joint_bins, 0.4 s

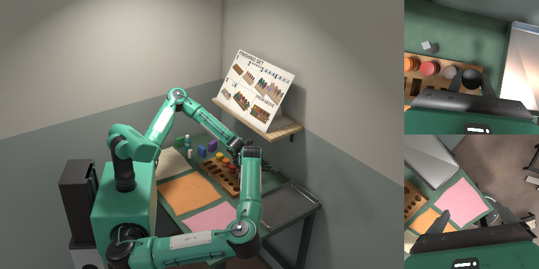R joints 106 9 -85 88 -74 98 -99, 534 67 266, 0 0 -100, 0 -100 0, 110. L joints -41 124 26 112 81 -56 82, 591 433 110, 35 20 -91, 51 -86 1, 41. Torso joints 543. Base. Camera 299 -1094 1321, 3 84 -54, 100 -5 -1

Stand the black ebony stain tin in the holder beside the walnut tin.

128 128 128 128 128 128 128 255 112 133 127 127 115 139 142 82 128 128 128 128
